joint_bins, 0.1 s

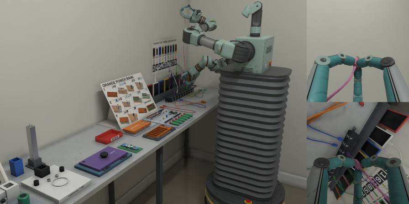R joints 58 18 -74 122 67 -137 130, 525 -38 181, 73 -1 -68, 68 2 73, 18, tips 0 -17 132, 14 9 133, -15 9 133. L joints 102 -6 -76 94 50 -164 -45, 561 -25 689, 81 41 43, -38 -19 91, 9, tips 0 6 132, 14 -8 132, -14 -8 132. Torso joints 385. Base. Camera -454 1933 679, 51 -81 -29, -84 -54 0

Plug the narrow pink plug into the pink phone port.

128 128 128 127 127 129 127 31 128 128 128 128 128 128 128 128 128 128 128 128 128 128 128 128 0 128 128 128 128 128 128 128 128 128 128 128 128 128
